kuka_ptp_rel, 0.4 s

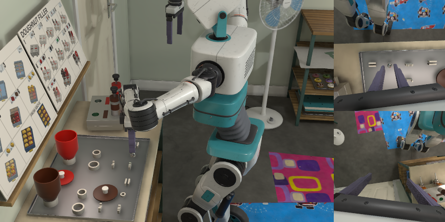R joints -13 130 24 109 -51 84 -150, 382 -336 297, 0 0 -100, 0 100 0, 128. L joints 94 73 -110 131 80 -77 83, 326 290 51, 0 0 -100, -40 92 0, 32. Torso joints 355. Base. Camera -351 1618 1128, 31 -79 -52, -93 -37 1

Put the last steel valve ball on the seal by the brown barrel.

L: PTP_REL {A1 -0.73, A2 -0.22, A3 -0.37, A4 -0.18, A5 -0.78, A6 0.65, A7 0.63}
